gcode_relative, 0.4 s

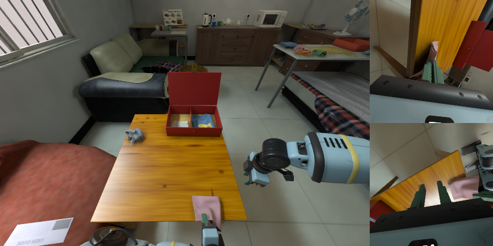R 428 -268 687, 2 7 -100, -96 27 0, 30. L 299 -80 597, 78 3 -63, 63 1 78, 3. Base. Head 0 45. Camera 220 0 1233, 71 0 -71, 0 -100 0

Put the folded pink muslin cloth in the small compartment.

T2 G91 G1 X18.9 Y-1.8 Z27.1 A2.5 B11.1 C2.7 S0.6
